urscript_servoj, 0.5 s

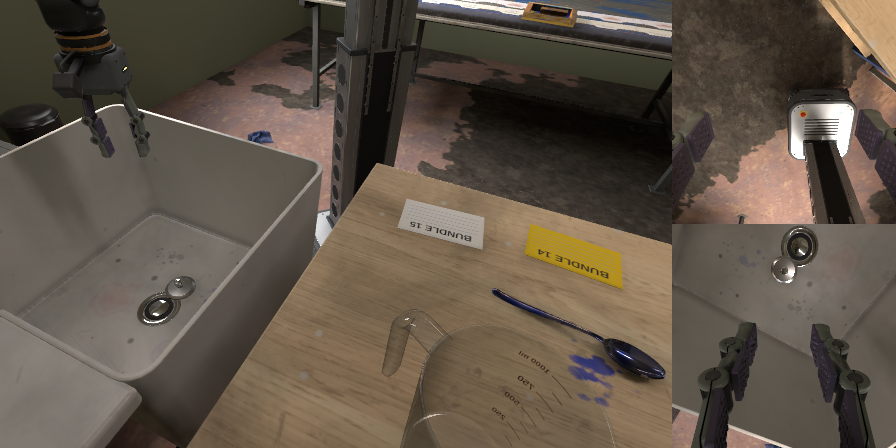R joints -40 77 70 95 -47 -11, 269 -643 386, 4 -1 -100, -26 -96 0, 44. L joints 50 0 54 0 -104 0, 641 216 549, 0 0 -100, 0 -100 0, 106. Torso joints 924. Camera 883 -523 717, -67 29 -68, 36 93 5
servoj([-0.6917, 1.3474, 1.2296, 1.6530, -0.8140, -0.1895]) # right
rq_move(149) # right
servoj([0.8785, 0.0013, 0.9351, 0.0000, -1.8121, -0.0020]) # left
rq_move(0) # left
set_torso([0.924])

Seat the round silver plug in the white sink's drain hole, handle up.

servoj([-0.5934, 1.2585, 1.1934, 1.5433, -0.8710, -0.2005]) # right
servoj([0.8722, 0.0018, 0.9147, 0.0004, -1.7864, -0.0022]) # left
set_torso([0.879])
